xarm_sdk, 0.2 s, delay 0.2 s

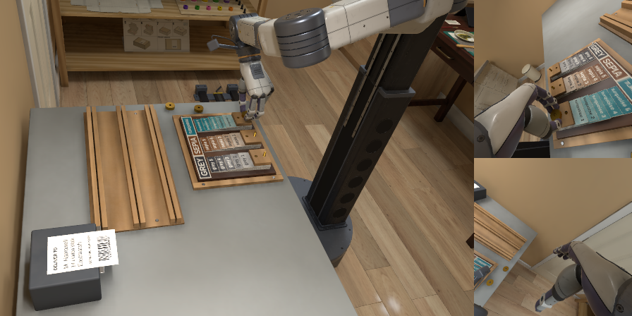R 520 -114 358, 0 0 -100, 100 0 0, 96, tips 15 -12 123, 21 106 124, 4 106 125, -13 107 122, -28 104 102. L 380 79 48, 0 0 -100, 22 -97 0, 18, tips 16 -29 124, 24 -62 125, 5 -63 125, -10 -43 56, -22 -42 51. Camera 799 936 731, -33 -67 -67, -94 29 17
right.set_servo_cartesian([520.3, -114.4, 358.0, -179.9, 0.0, 90.0])
right.set_gripper_position(850)
right.move_thumb(14.9, -12.0, 123.1)
right.move_index(21.1, 105.6, 124.2)
right.move_middle(3.9, 106.3, 125.3)
right.move_ring(-12.5, 106.7, 121.6)
right.move_little(-28.1, 104.4, 102.2)
left.set_servo_cartesian([379.6, 79.1, 47.9, 179.8, 0.2, 12.9])
left.set_gripper_position(158)
left.move_thumb(15.9, -29.3, 123.9)
left.move_index(24.1, -61.6, 125.4)
left.move_middle(5.4, -62.6, 125.4)
left.move_ring(-10.0, -42.9, 55.9)
left.move_little(-22.0, -41.8, 50.9)

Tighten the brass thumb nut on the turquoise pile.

right.set_servo_cartesian([519.7, -114.5, 358.3, -180.0, 0.0, 90.0])
left.set_servo_cartesian([379.1, 78.8, 48.6, 179.6, -0.2, 21.6])
left.set_gripper_position(193)
left.move_thumb(15.8, -26.5, 124.1)
left.move_index(24.1, -64.5, 125.4)
left.move_middle(5.3, -65.2, 125.6)
left.move_ring(-10.3, -42.3, 56.2)
left.move_little(-21.4, -41.4, 51.2)
